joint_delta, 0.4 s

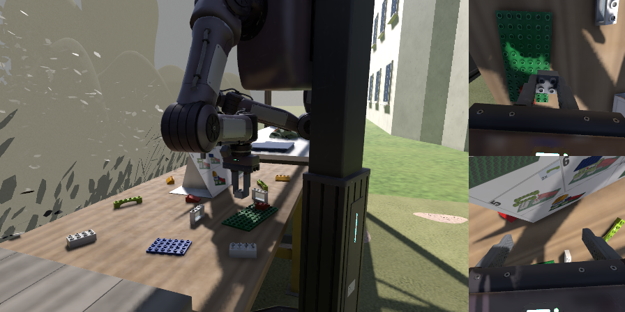R joints 0 0 -34 110 1 -110 34, 375 -20 904, 0 0 -100, 0 -100 0, 110. L joints -14 33 -66 124 31 -88 135, 172 60 816, 0 0 -100, 99 11 0, 30. Torso joints 810. Base. Camera -422 714 1106, 68 -71 -19, -73 -69 -1

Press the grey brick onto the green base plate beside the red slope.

R500500500501500500500500 L576478361450516511629470
